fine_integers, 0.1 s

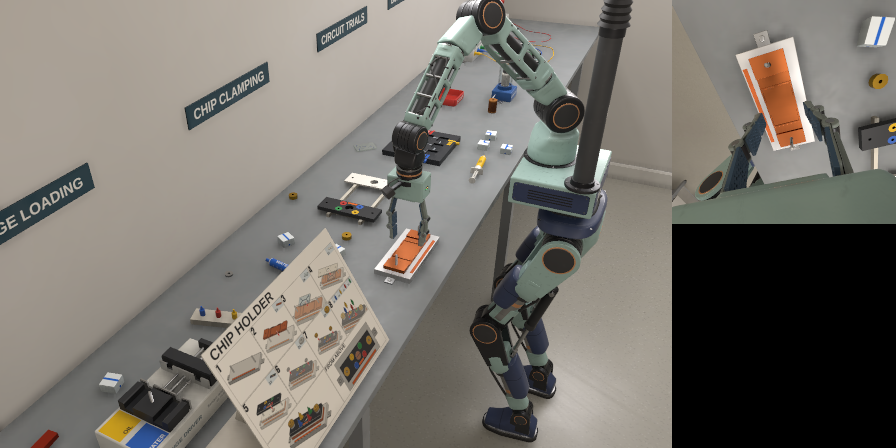R 293 414 71, 1 -2 -100, 100 -1 1, 68. Base. Camera -229 1703 1011, 42 -73 -55, -88 -47 -4
29255,41396,7118,22210,22004,-113,6828,0,0,0

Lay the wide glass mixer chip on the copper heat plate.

31209,38707,10677,22591,21604,-125,6535,-14,3,0
